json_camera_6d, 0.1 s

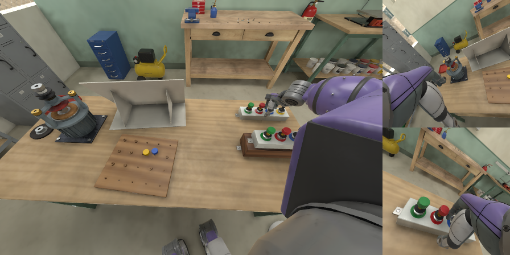R 391 -86 666, 1 60 80, 30 -77 57, 26, tips 15 20 124, 13 79 125, 6 43 74, -10 40 66. L -456 76 114, 0 60 80, 41 73 -55, 96, tips 15 12 123, 21 -106 124, 4 -106 125, -12 -107 122. Base. Head -24 53. Camera 566, 0 -60 -80
{"right": {"position": [0.391, -0.086, 0.666], "rotation": [-0.953, -0.241, 0.185, 0.304, -0.765, 0.567], "gripper": 0.026, "thumb": [0.015, 0.020, 0.124], "index": [0.013, 0.079, 0.125], "middle": [0.006, 0.043, 0.074], "ring": [-0.010, 0.040, 0.066]}, "left": {"position": [-0.456, 0.076, 0.114], "rotation": [0.913, -0.328, 0.244, 0.409, 0.731, -0.547], "gripper": 0.096, "thumb": [0.015, 0.012, 0.123], "index": [0.021, -0.106, 0.124], "middle": [0.004, -0.106, 0.125], "ring": [-0.012, -0.107, 0.122]}, "base": [0.000, 0.000, 0.000], "head": [-0.420, 0.926]}

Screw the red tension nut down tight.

{"right": {"position": [0.371, -0.083, 0.664], "rotation": [-0.955, -0.240, 0.176, 0.297, -0.765, 0.571], "gripper": 0.022, "thumb": [0.016, 0.020, 0.124], "index": [0.015, 0.070, 0.125], "middle": [0.006, 0.043, 0.074], "ring": [-0.010, 0.040, 0.065]}, "left": {"position": [-0.456, 0.076, 0.114], "rotation": [0.913, -0.328, 0.243, 0.408, 0.730, -0.547], "gripper": 0.096, "thumb": [0.015, 0.012, 0.123], "index": [0.021, -0.106, 0.124], "middle": [0.004, -0.106, 0.125], "ring": [-0.012, -0.107, 0.122]}, "base": [0.000, 0.000, -0.001], "head": [-0.423, 0.926]}
